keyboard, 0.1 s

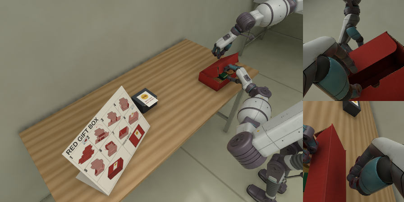R 429 754 1127, 0 98 21, -97 5 -25, 0, tips 19 54 152, 30 63 154, 6 63 153. L 471 811 997, -45 52 72, 28 85 -44, 31, tips 22 -36 152, 30 -85 155, 6 -90 155. Base. Camera 1697, -3 72 69, 100 4 0

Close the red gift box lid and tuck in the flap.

R> d5 r1 s9 k1 e1 thumb -1 -7 4 index 1 6 2 middle -1 3 1 L> z31 thumb 0 1 0
